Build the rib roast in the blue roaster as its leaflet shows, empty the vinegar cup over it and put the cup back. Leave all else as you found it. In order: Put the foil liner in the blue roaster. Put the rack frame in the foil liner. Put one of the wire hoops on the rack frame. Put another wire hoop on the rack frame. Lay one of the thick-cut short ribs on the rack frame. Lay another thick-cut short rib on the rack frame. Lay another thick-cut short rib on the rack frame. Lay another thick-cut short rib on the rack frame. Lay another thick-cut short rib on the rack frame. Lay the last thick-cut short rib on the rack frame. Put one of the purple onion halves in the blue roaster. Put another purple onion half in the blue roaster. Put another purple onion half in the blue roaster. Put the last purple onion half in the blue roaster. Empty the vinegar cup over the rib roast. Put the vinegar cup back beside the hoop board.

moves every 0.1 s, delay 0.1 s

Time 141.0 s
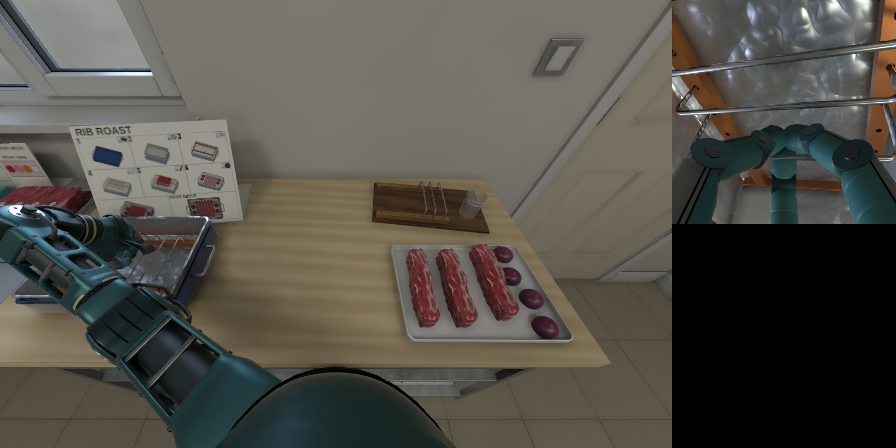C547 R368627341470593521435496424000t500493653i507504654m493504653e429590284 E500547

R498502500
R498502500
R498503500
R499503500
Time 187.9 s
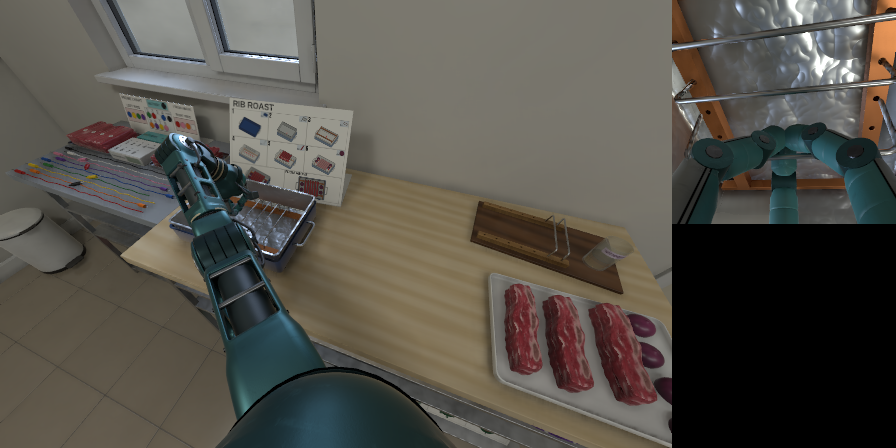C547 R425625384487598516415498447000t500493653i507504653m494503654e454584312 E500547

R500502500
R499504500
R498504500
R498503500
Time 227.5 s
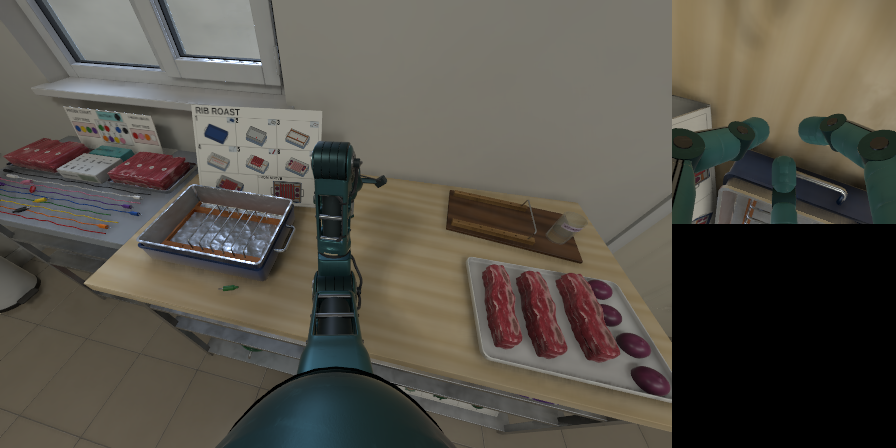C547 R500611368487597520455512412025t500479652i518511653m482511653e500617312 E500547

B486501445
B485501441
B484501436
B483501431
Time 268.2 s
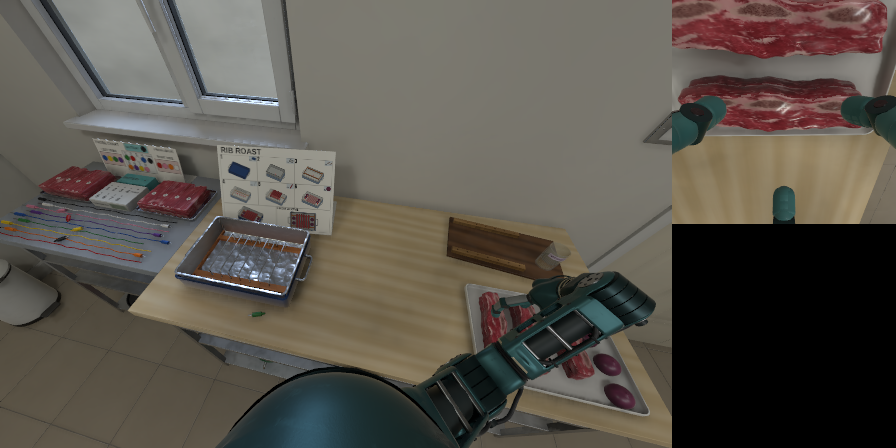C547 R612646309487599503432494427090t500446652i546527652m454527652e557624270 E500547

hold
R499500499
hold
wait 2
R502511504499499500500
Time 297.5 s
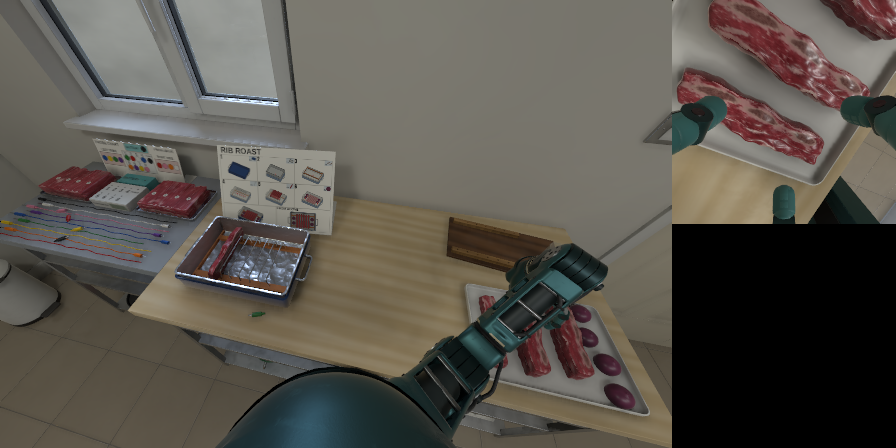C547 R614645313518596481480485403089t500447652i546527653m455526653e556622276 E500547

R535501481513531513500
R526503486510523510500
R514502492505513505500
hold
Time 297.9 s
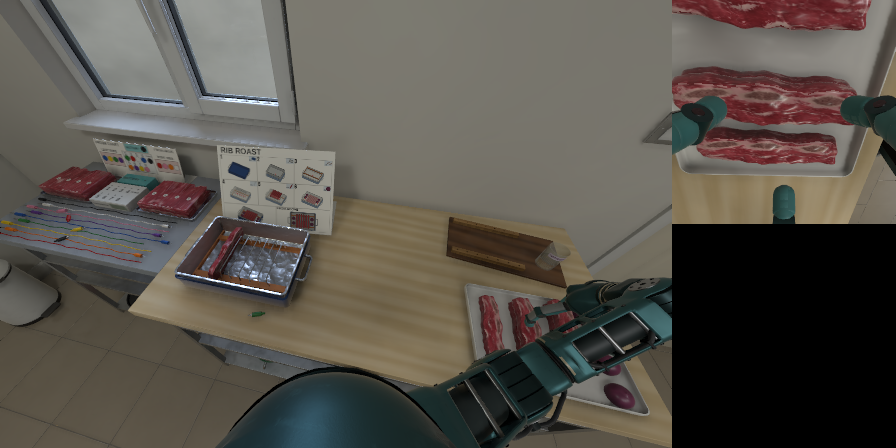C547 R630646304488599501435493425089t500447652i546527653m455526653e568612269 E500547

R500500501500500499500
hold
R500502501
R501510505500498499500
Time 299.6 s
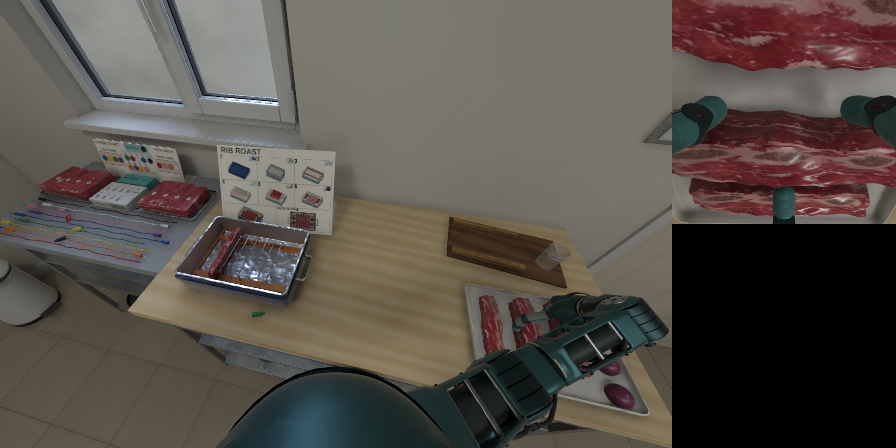C547 R633663307488599502436494423089t500447652i546527653m455526653e567613269 E500547

Rt500512500i490494500m510494500
Rt500512500i490494500m499500500
Rt500504499i495497498m506496498
Rt500515495i481489493m523487493
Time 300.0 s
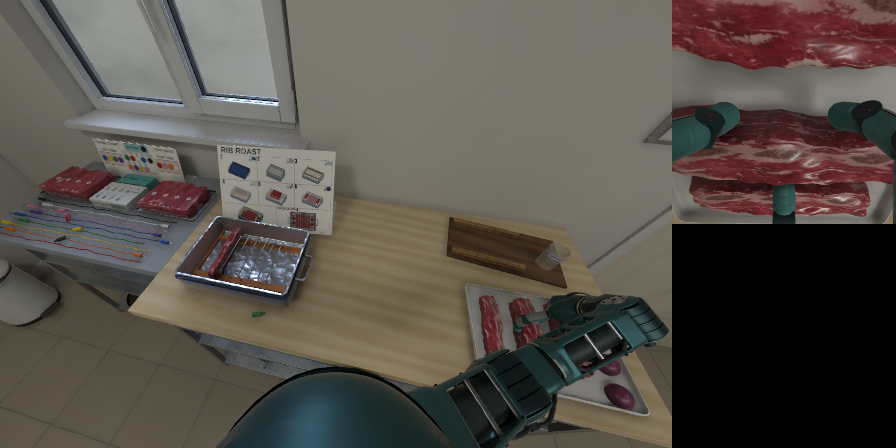C547 R633663307488599502436494424073t500457653i537521653m458524653e567613269 E500547

Rt500526490i469482485m539478484
Rt500529489i467481483m542476481
Rt500523491i471484485m541476482
Rt500514495i480488490m538478485
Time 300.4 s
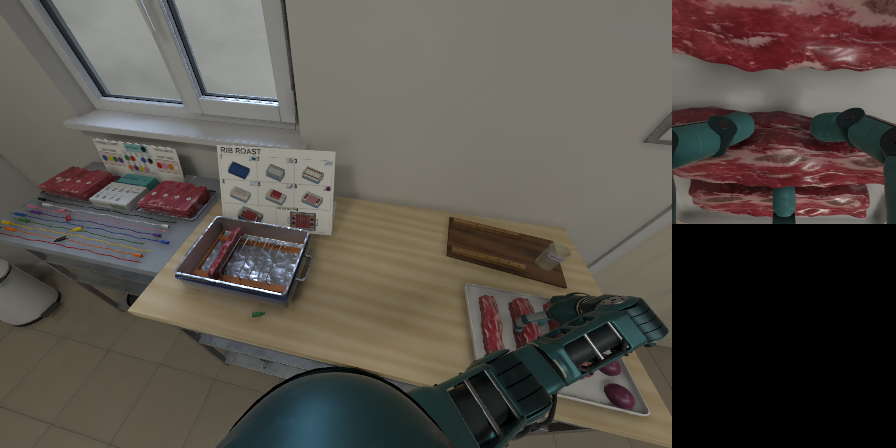C547 R633664307488599502436494424054t500469649i524514649m459524652e567613269 E500547

Rt500509497i486492493m534481488
Rt500505499i490494496m530483491
Rt500503499i492496497m527485492
Rt500502500i494497498m525486494
Rt500501499i496497498m523487494
R499498500t500501500i496498499
Ri497498499m522487495
R500499500i495497498m523487494
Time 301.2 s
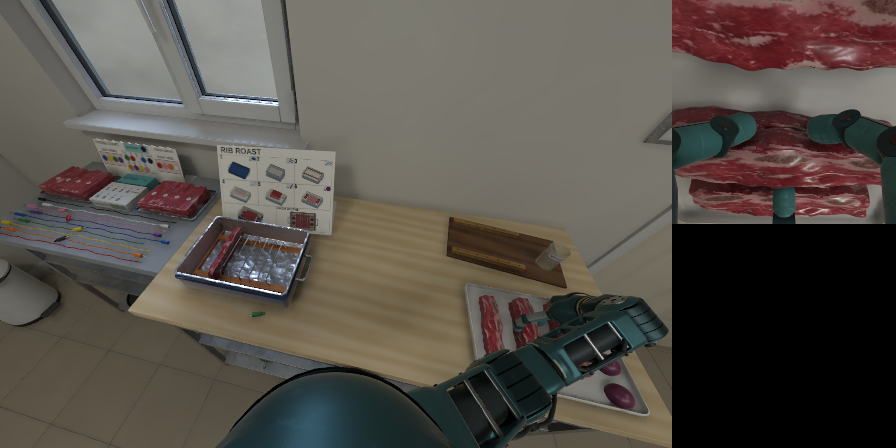C547 R633663307488599502436494424055t500469649i524514649m458524652e567613269 E500547

Rt500502499
Ri496497498
R500498500
R500488500
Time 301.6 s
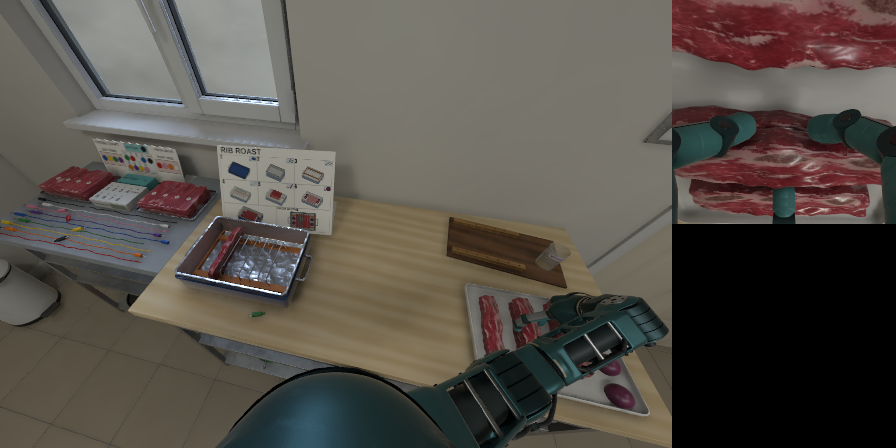C547 R633663307488599502436494424055t500469650i524514649m458524652e567613269 E500547

R499475500i495497498m524486494
R499461500t500503499
R498453501499498499500i494497498
R495457506495492496500
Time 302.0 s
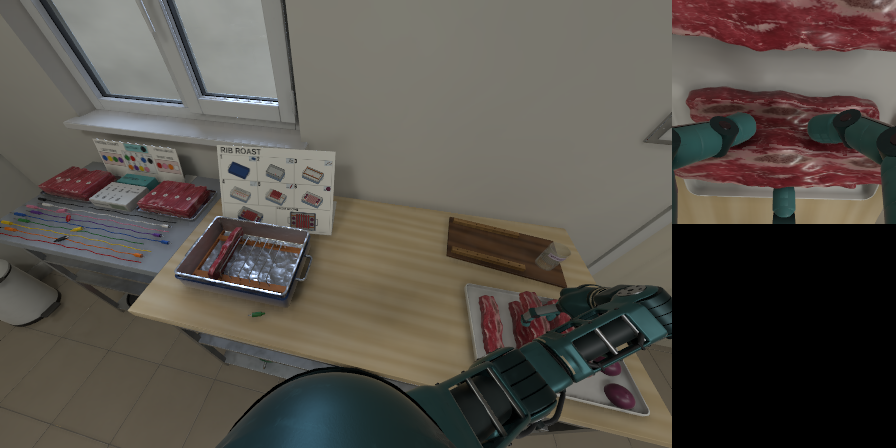C547 R633651307489599502436495423055t500469649i524514649m458524652e568611269 E500547

R490469512492486493500
R487482516490483492500
R487492516489482491500
R487497515489482491500
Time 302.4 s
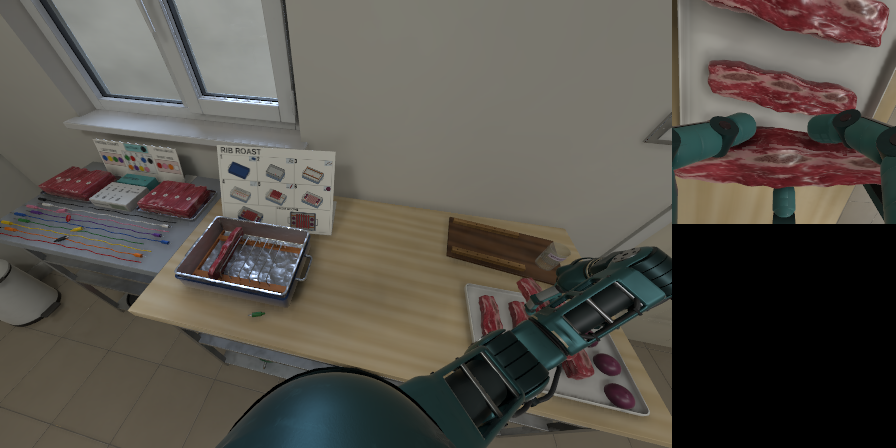C547 R629640312501599489452491413055t500469649i524514649m458524652e567609275 E500547

R487498515489482491500
R487499515489482491500
R487499515490482491500
R487499514490482491500
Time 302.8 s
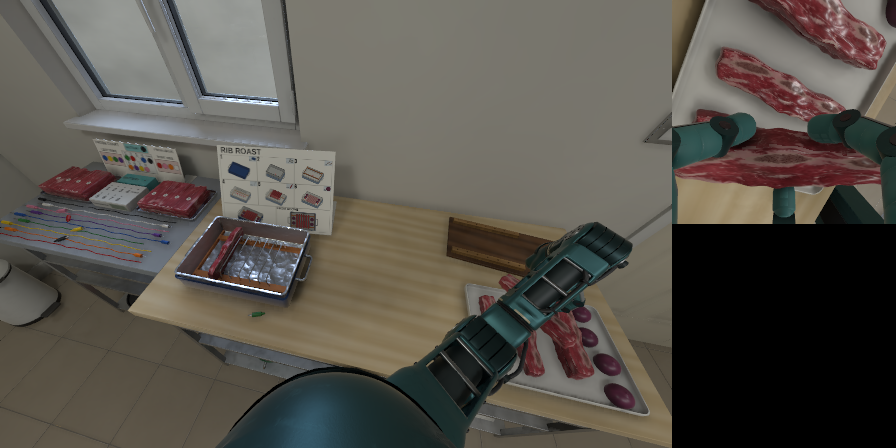C547 R624639318519595476475481405055t500469649i524514649m458524652e561612282 E500547

R487499514489482490500
R487499514489482490500
R487499515490482491500
R487499514490482491500
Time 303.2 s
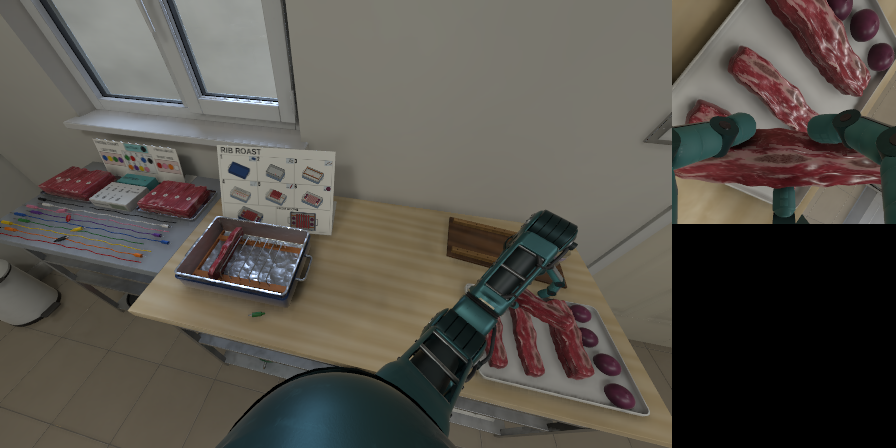C547 R619639324541586470498468405055t500469649i524514649m458524652e553616287 E500547

R487499514489482491500
R487499514489482490500
R487499513490482490500
R486500513489483491500
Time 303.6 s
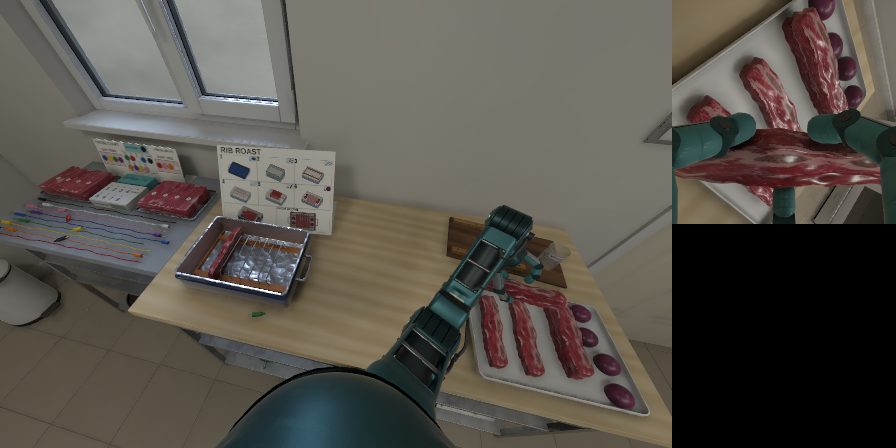C547 R615639330561574471517453414055t500469649i524514649m458524652e545621290 E500547

R486499513489483491500
R485499513489482491500
R485499513489482491500
R485500512489482491500
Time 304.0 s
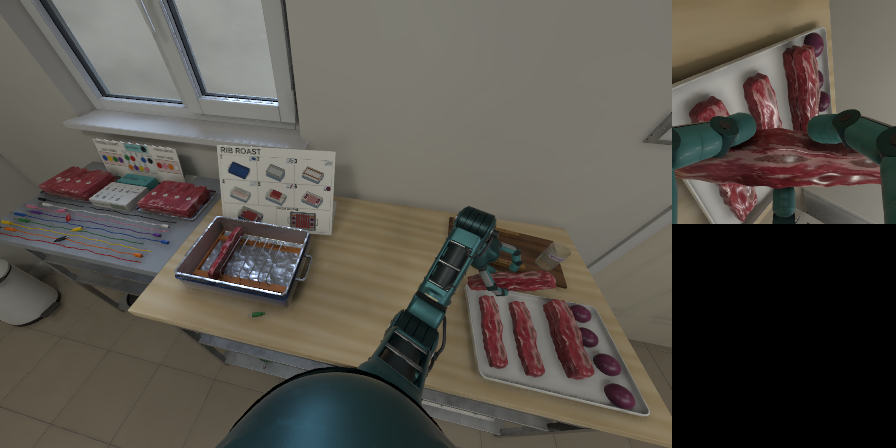C547 R609638336577561479531436429055t500469649i524514649m458524652e537626291 E500547

R484500512489482491500
R484499512488483491500
R484499512488483490500
R483500511488483490500
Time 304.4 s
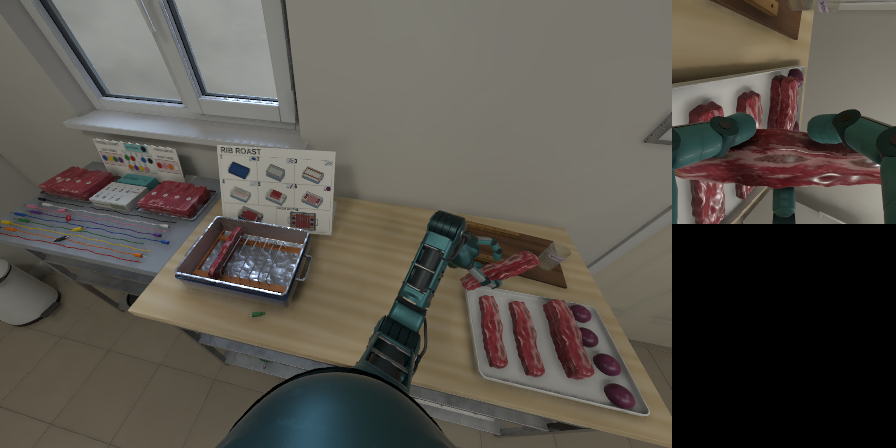C547 R603638342588547492537421451055t500469649i524514649m458524652e530631290 E500547

R483500511488482491500
R482499511488483491500
R482499511488483491500
R482499511488483491500
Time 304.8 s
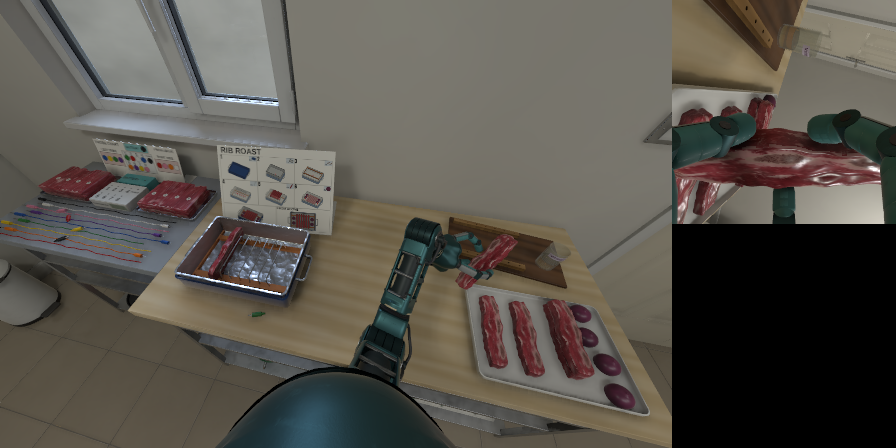C547 R596638347594534509535409476055t500469649i524514649m458524652e523635287 E500547

R482500511488483490500
R481500511487484490500
R480499510487484490500
R480499510487484491500
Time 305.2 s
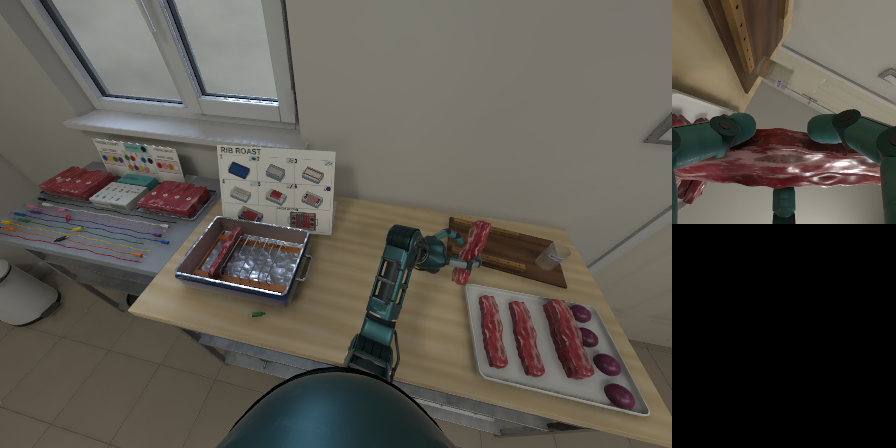C547 R588637353593524527524403501055t500469649i524514649m458524652e517638284 E500547

R479499510487483491500
R479500510487483490500
R479499510487484490500
R479499510487484490500
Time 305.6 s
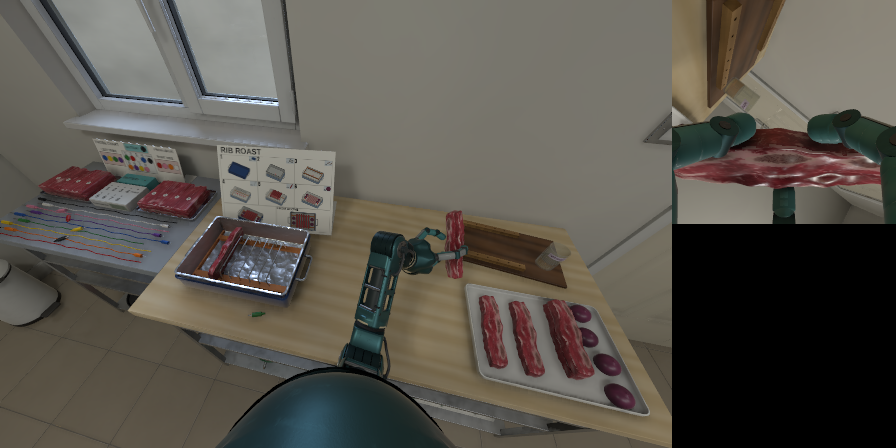C547 R579637358587518546507403524055t500469649i524514649m458524652e513641280 E500547

R478499510487484490500
R477499510487484490500
R477499510487485490500
R477499510487485489500
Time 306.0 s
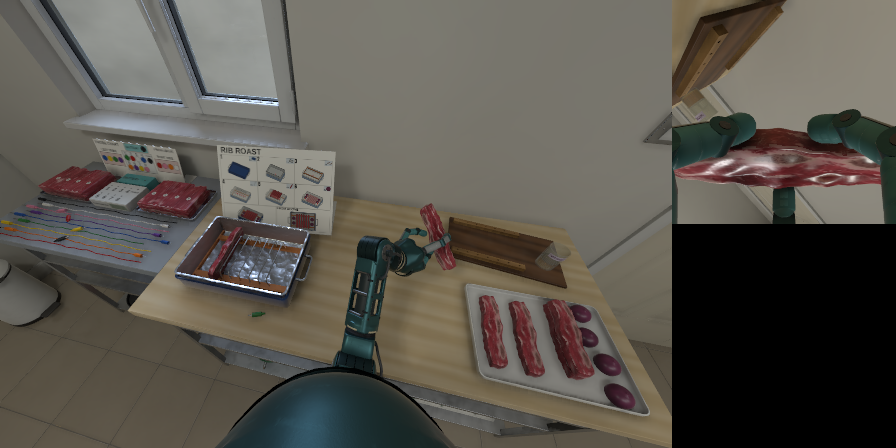C547 R569637363576517563485410542055t500469649i524514649m458524652e509643278 E500547

R477499510487485489500
R477498509487485490500
R476498509486485490500
R476498509486485490500
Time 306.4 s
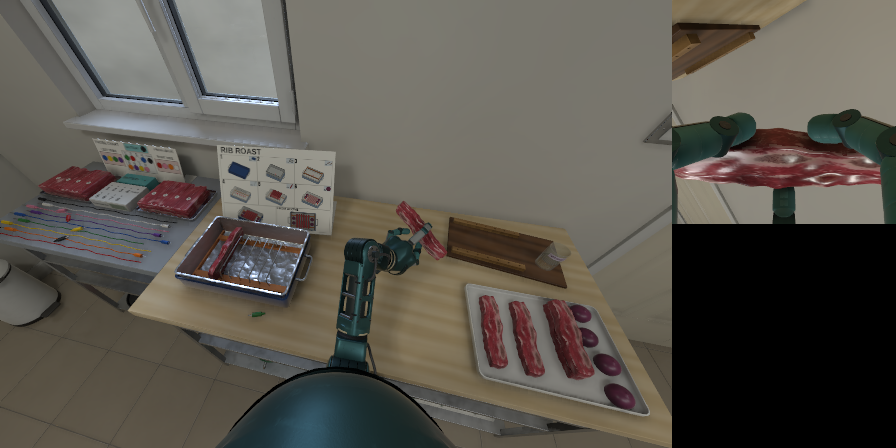C547 R560637367565519574464422552055t500469649i524514649m458524652e506644276 E500547

R476498509486485490500
R476498509486485490500
R476498509486485489500
R476498509486486489500
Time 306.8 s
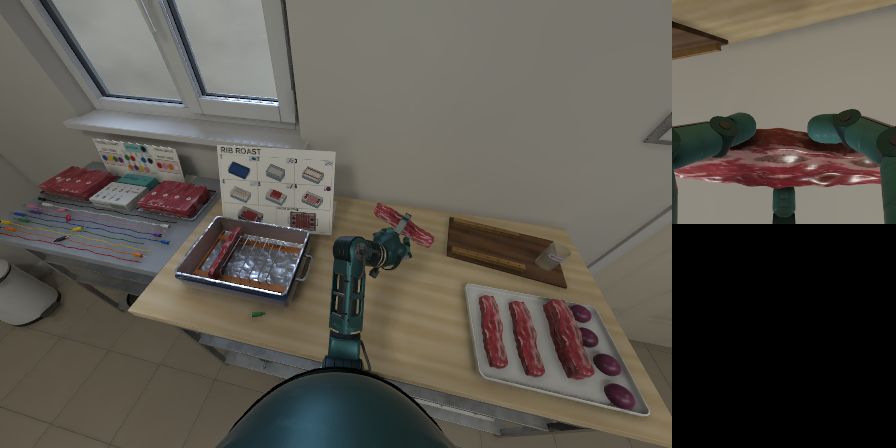C547 R547636371549528582439444556055t500469649i524514649m458524652e504644277 E500547

R476499508485487489500
R476499507485487489500
R477499507485487489500
R477498507486487488500
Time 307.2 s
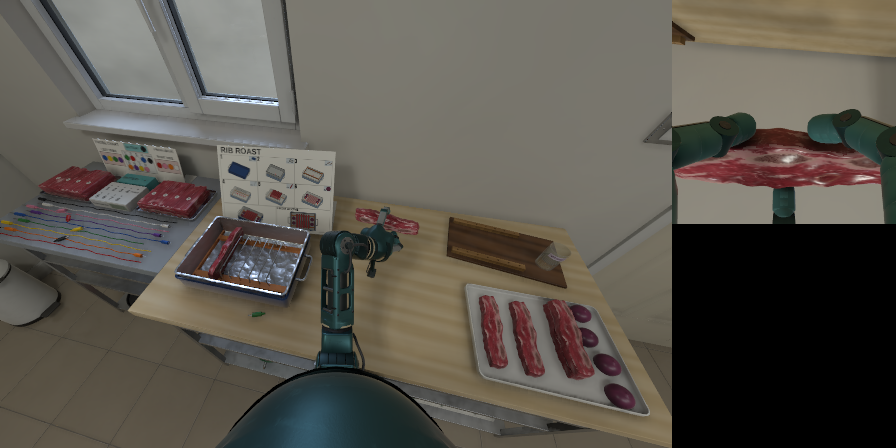C547 R537637375537540584420468551055t500469649i524514649m458524652e501643279 E500547

R477498506486488488500
R477498505485488488500
R479498505486489488500
R486499504491493492500
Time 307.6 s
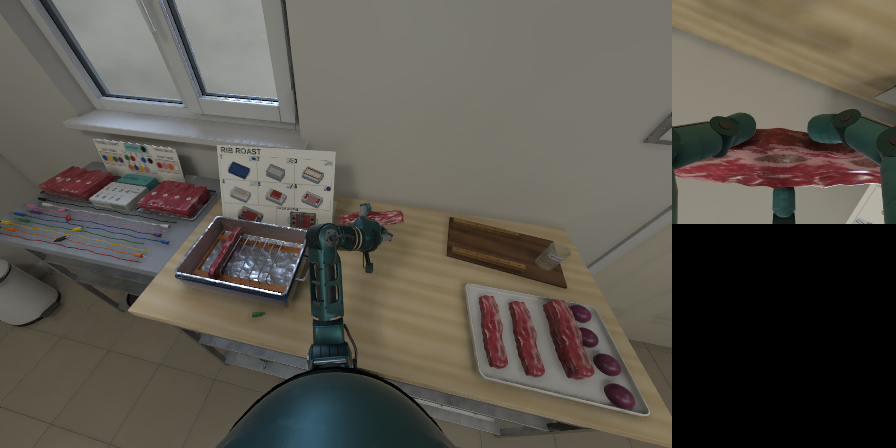C547 R527636377531553579408494540055t500469649i524514649m458524652e498641283 E500547

hold
hold
R501499499
hold
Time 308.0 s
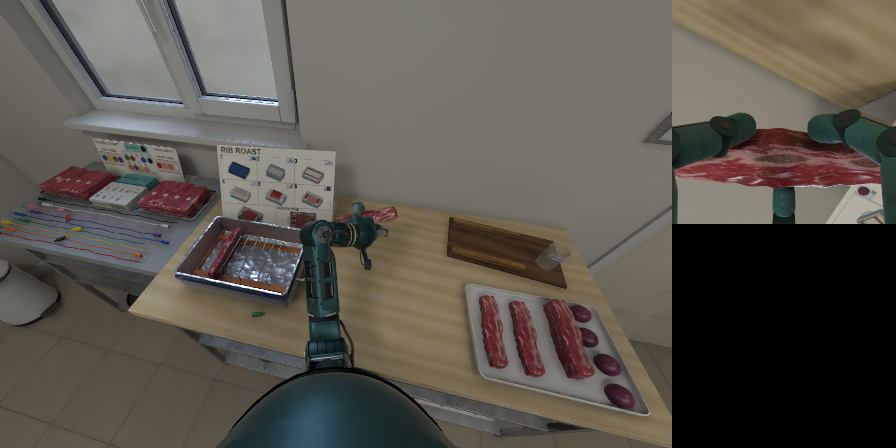C547 R524636378530555577407501536055t500469649i524514649m458524652e496640284 E500547

R500499499500500500500
R495499500497498497500
R487499503492493492500
R480498504487490488500
